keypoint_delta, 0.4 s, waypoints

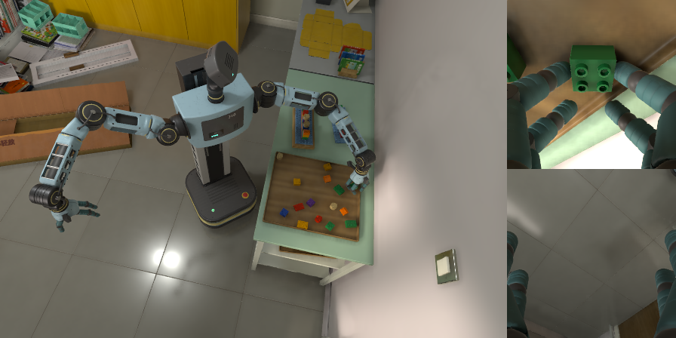R -618 1130 382, 0 100 0, 88 0 47, 112, tips 19 -66 131, 19 66 131, -19 66 131, -19 -66 131. L 588 1331 631, 11 97 -22, 89 0 45, 30, tips 19 24 131, 19 -22 131, -19 -20 131, -19 20 131. Base. Camera 1358, 5 88 48, 100 -5 0

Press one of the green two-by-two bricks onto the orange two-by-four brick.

R500500500 L501495500481500491517499508t500474487i500537479m500535481r500465481 B500500500
